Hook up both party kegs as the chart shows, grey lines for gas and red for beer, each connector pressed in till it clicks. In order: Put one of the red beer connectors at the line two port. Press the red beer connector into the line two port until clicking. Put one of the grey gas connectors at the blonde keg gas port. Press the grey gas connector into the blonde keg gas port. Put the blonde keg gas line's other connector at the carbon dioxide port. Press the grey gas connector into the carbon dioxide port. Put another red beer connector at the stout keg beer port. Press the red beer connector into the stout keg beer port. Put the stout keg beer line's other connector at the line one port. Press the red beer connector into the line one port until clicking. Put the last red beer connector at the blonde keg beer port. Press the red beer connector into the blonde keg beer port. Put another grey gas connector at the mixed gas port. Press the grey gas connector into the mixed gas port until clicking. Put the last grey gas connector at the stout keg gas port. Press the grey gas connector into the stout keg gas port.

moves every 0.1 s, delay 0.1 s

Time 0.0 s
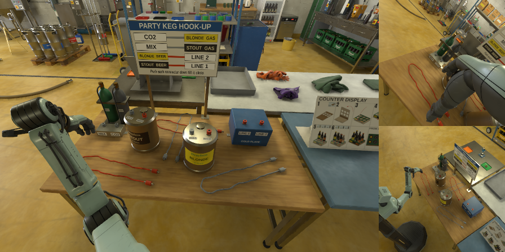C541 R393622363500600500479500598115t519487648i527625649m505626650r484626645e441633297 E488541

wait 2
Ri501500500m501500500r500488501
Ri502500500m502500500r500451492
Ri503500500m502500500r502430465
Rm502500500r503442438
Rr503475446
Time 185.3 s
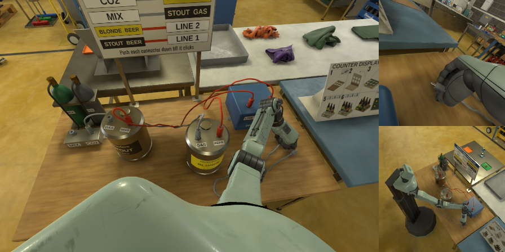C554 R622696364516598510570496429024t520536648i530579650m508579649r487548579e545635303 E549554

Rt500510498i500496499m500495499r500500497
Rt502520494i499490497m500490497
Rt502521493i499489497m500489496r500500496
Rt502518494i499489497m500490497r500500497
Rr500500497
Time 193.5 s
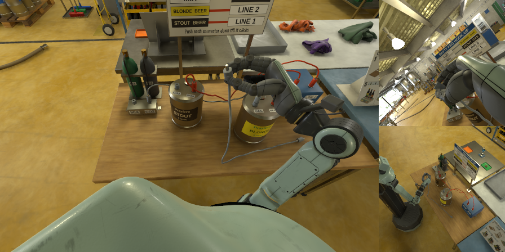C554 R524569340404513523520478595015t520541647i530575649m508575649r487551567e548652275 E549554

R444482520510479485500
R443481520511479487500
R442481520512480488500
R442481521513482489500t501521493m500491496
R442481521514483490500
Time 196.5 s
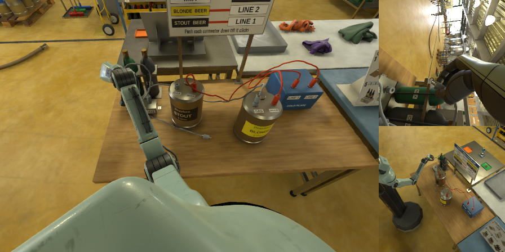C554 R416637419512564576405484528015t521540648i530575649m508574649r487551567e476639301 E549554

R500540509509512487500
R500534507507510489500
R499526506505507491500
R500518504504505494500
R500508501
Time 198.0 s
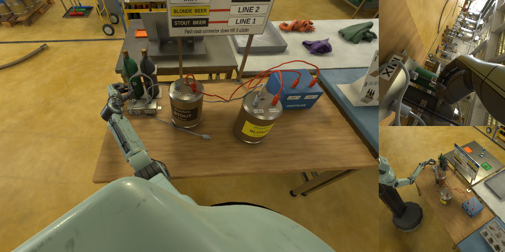C554 R417662425546532583412502548015t520541648i531575649m508574649r487551567e469640295 E549554

R499515499509499494500
R500515499508499494500
R501514499507500495500
R500514499
R499512500
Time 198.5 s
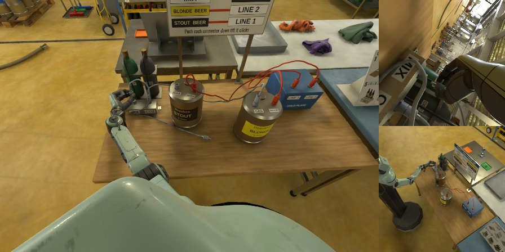C554 R417670424548514587412504548015t520541648i531575649m508574649r487551567e468641293 E549554

R500509500
R500507500
R500506500
R500505500
R500506500
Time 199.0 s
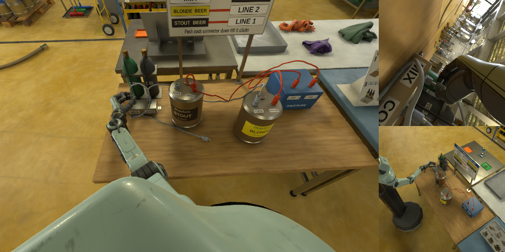C554 R417674425548514587412504548015t520541648i531575649m508574649r487551567e467639294 E549554

R501507500
R501507500
hold
hold
hold
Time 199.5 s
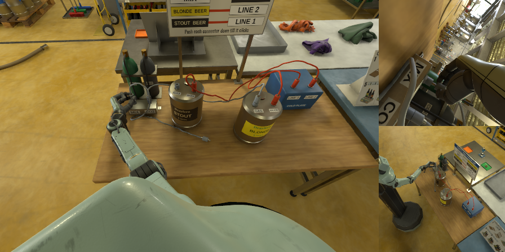C554 R417674425548513587412503548015t518541648i530575649m508575649r487551567e466638296 E549554

hold
hold
hold
R502500500
R502495499
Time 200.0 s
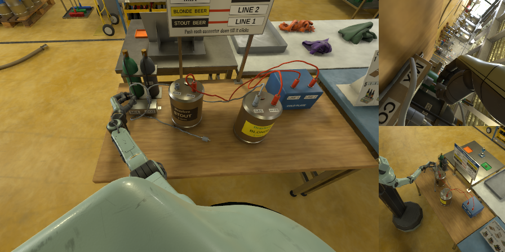C554 R417674425548513587412503548015t518541648i530575649m508575649r487551567e466638295 E549554

R501495499
R499497498
R499501498501500500500
R500505499
R500507500
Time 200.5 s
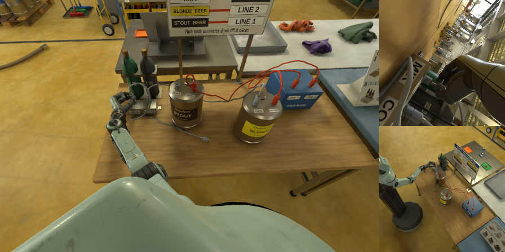C554 R417674424548513587412503548015t519541648i531575649m508575649r487551567e467640294 E549554

R500507500t503521492
hold
hold
hold
hold
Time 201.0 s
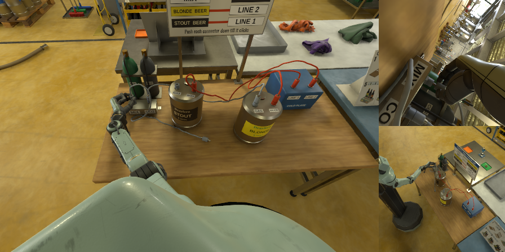C554 R417675424548513587412503548015t519541647i531575649m508575649r487551567e466639295 E549554

hold
hold
R501506500
R501510500t505527489i498487496m499486494
R501511500t505528488
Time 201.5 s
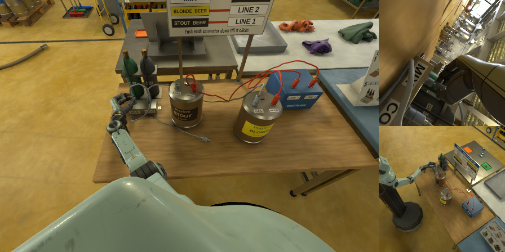C554 R416676424548513587412503548015t518541647i531575649m508575649r487551567e466639295 E549554

R501510500t506530488i498485495m500484493
Rm500484493
hold
R502509500
hold
R502508500t505523492i499489497m499488495
R501504500t502508498i500496499m500496499
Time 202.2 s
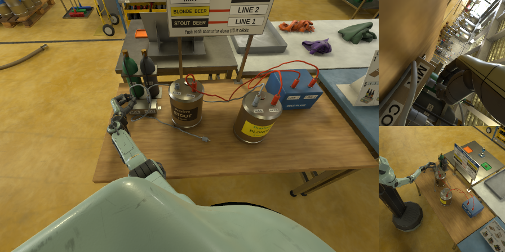C554 R416677424548512587412502548014t518541647i530574649m508575649r487551567e465638296 E549554

R501500500498500501500t500499500i500501500m501500500
R501497502497502506500m500501500
R502493503496504512500i500501500
R502489503495505515500t500500499m500501500
R501487503495505516500t500498500i500503500m500502500
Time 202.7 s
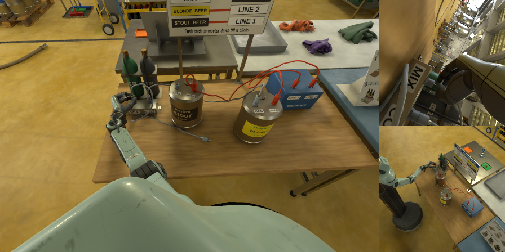C554 R417675424549523584414494551019t518538648i531576650m508577650r487551567e466639295 E549554

R501487503495505516500i500502500
R501488503495505516500i500501500m500500499
R502489503495505516500i500499500
R502489503495505516500
R502490503495505515500t500498500m500501500r500499503
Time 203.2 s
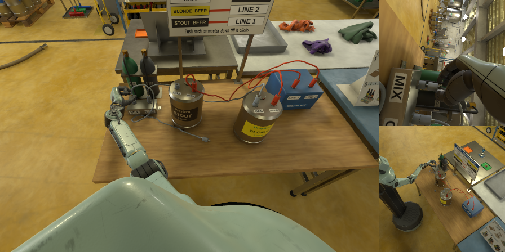C554 R418670426546546576425475561022t518536648i531578650m508577649r487551567e467638296 E549554

R503492503495505515500t502499501m500501501r500497513
R503495503495505515500t502503501i500496500m500497501
R502497503496505515500
R501499502498503509500m500495500r500500502
Rt500504499m500498499
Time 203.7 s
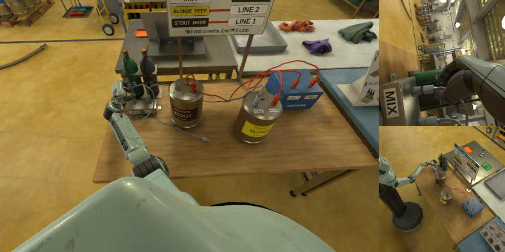C554 R418667427537564568440461570017t520538649i531574650m508575650r487548580e468637298 E549554

Rt501512496i499496499m500496498r500500497
Rt501517495i499493498m500494497r500500496
Rt502521492i499490496m500491496
Rt503521491i499490496m499491496r500500496
Rm499492497
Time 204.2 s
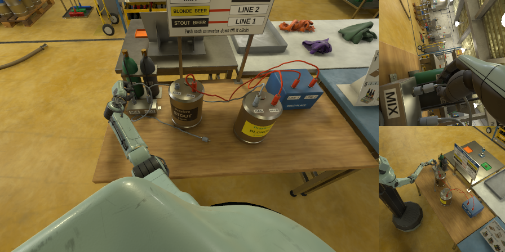C554 R418668427537564567440461570000t521549646i530569648m508567646r487548576e468637298 E549554

Rt502519492i498490497r500500497
Rt502519492r500501497
Rt502520492i498489497r500501497
Ri498488496m500495498r500501497
Rt502521491m500494498r500501497
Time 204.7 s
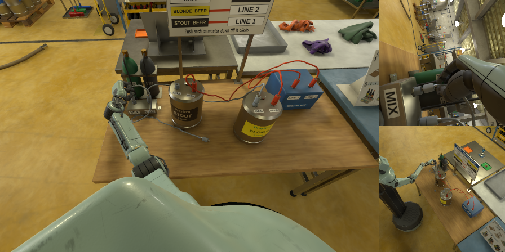C554 R418667427537564567440461570000t521550646i530569648m507564646r487549571e468637298 E549554

hold
Rr500501498
Rt502522491i498487496r500502499
hold
R500501500m500494498
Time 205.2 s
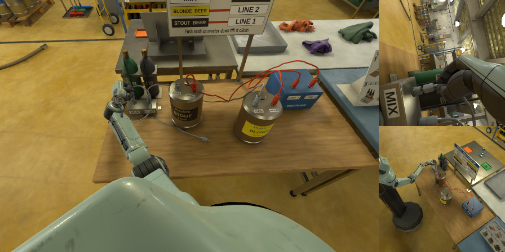C554 R418667427537564567440461570000t521550646i530568649m507563646r487552567e468637298 E549554

R502505498t502523490i498487495m500493497
R503510496i498486495
R503516496
R503522498t503523490
R503524499
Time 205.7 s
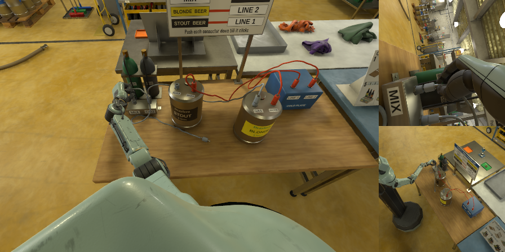C554 R419669427536563568440459569000t519552646i529570650m508562646r487552567e468639298 E549554

R503524499t504521491
R503522499m499493497
hold
Ri498481493
hold
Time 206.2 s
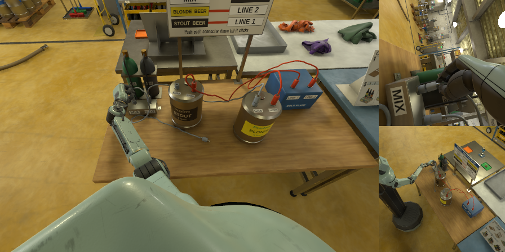C554 R419670427536563569441458569000t517556644i530572651m507565647r487552567e468639297 E549554

hold
hold
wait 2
R504518498
R505517497
R504519498
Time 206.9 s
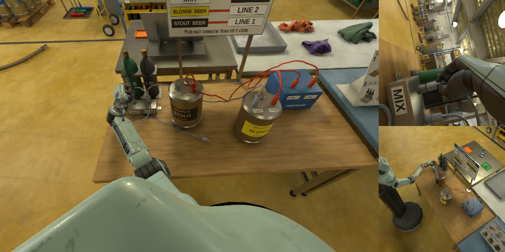C554 R419671426536563569441459569000t517557644i531572651m507565648r487552567e468639297 E549554

R504523498
R504527498
R503530499
R503530499
R503528499
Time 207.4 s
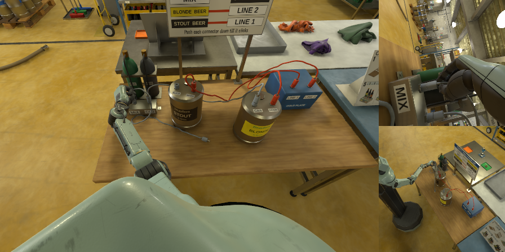C554 R419672427535562570441457568000t517557644i531573651m507565648r487552567e468640297 E549554

R503521499
R502514500
R502513500
R501513499
hold
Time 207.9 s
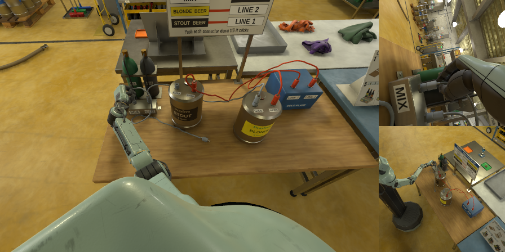C554 R420671426536563569441458569000t517557644i531573651m507565648r487552567e469640296 E549554

hold
R500506501
R499499503
R499497503
R500495501t505516492
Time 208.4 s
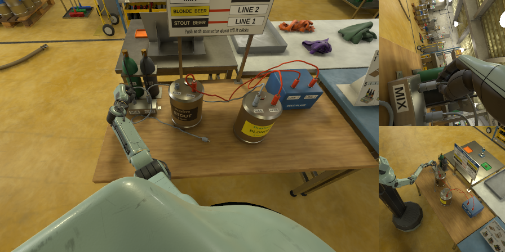C554 R420671425536564568441460570000t518556644i532572651m507565648r487552567e469640296 E549554

Rt503507497i497489496m500497498r500499502
R500496500500500500500t502488502i499501498m501509501r500497508
Rt501476504i499510499m501517502r500499508
Rt500475504i500511500m501517503r500497508
Rm500510501r500499506
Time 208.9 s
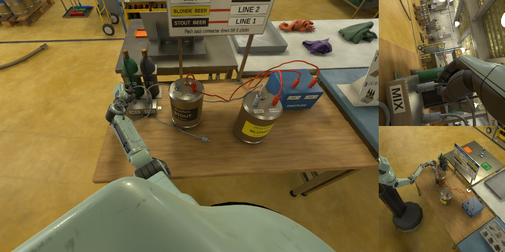C554 R420669426537564567440461570009t520545647i531574649m508573649r487550574e469639296 E549554

R500502500t500494500i500503500
Rt500499500
hold
hold
hold
R500500500
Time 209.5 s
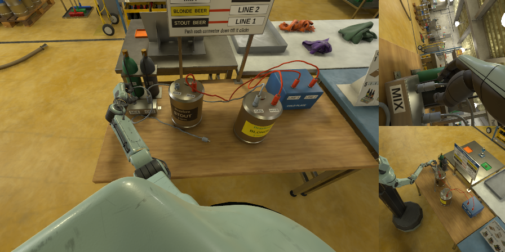C554 R420670426537564567440461570034t519529649i531583650m508583650r487549580e469639296 E549554

R500499499
R496495492
R492491484
R488487476
R489485470500501500500
R504491463498504500500
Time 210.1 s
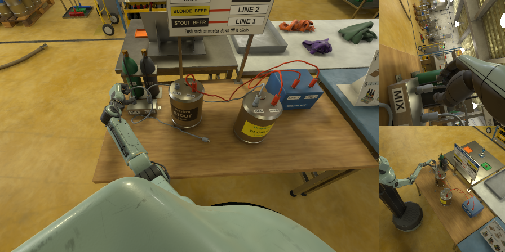C554 R417667421537564567440461570034t519529649i531583650m508583650r487549580e469642292 E549554

R521498458497508500500
R534505458496510501500
R542509462495511501500
R545511466494511501500
R547511468494511502500
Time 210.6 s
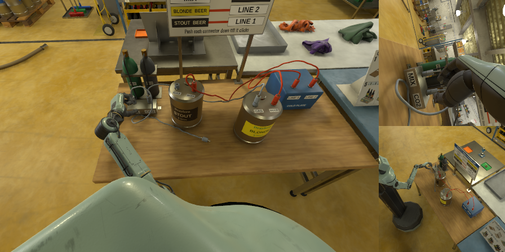C554 R429666397543569558451464579034t519529649i531583650m508583650r487549580e476654277 E549554

R549510470494512503500
R551510472494513503500
R552509473494513503500
R553509475493514504500
R554509477493515505500
